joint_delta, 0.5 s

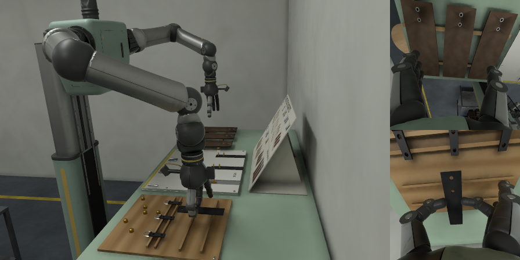R joints 83 56 -109 83 -63 0 28, 530 -414 48, 1 2 -100, 2 100 2, 25, tips 0 -24 129, 23 86 141, 0 19 131, -23 87 141. L joints 112 67 -129 111 -70 2 -138, 445 398 146, -1 0 -100, 1 -100 0, 126, tips 0 76 145, 23 -74 147, 0 -74 147, -23 -74 147. Torso joints 859. Base. Camera 718 -1165 505, -22 94 -28, 98 21 -6

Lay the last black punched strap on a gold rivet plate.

R485406529549499480635485t500506497i500493503m500491496r500494503 L502501500501498501500500 T498 B500500500
